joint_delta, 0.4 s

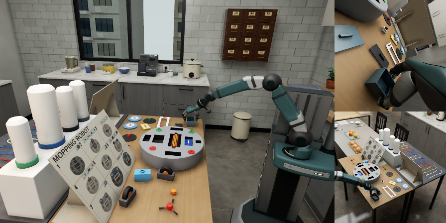R joints 95 29 89 20 -33, -2 -655 902, -34 -13 -93, 35 -94 0, 64, tips 15 7 124, 23 87 126, 7 86 126. Torso joints 473. Base. Camera 1296 -241 1495, -84 -39 -37, -43 90 2

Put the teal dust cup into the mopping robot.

R500500498503509492t500505500i500497500m500496500 B500500500
